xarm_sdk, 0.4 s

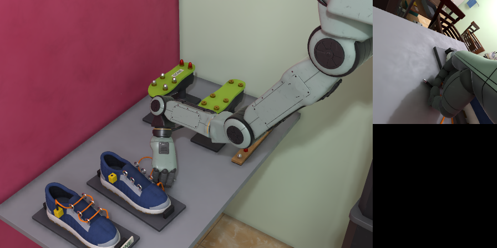R 556 72 800, 10 11 -99, -74 68 0, 0, tips 22 47 129, 25 63 131, 8 52 90, -13 48 80. Base. Camera -249 897 1928, 52 -60 -61, -76 -65 -1
arm.set_servo_cartesian([555.7, 72.3, 799.6, 179.7, 8.6, -132.6])
arm.set_gripper_position(0)
arm.move_thumb(22.2, 47.0, 129.1)
arm.move_index(25.0, 63.5, 130.7)
arm.move_middle(8.0, 52.3, 89.6)
arm.move_ring(-13.3, 48.2, 79.8)
base.move(0.0, 0.0, 0.0)

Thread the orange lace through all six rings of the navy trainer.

arm.set_servo_cartesian([555.7, 72.3, 800.3, 179.7, 8.6, -132.6])
arm.move_thumb(23.2, 52.0, 125.8)
arm.move_index(26.2, 57.2, 127.6)
arm.move_middle(8.1, 51.8, 84.3)
arm.move_ring(-13.3, 48.2, 74.6)
base.move(0.1, 0.0, 0.0)
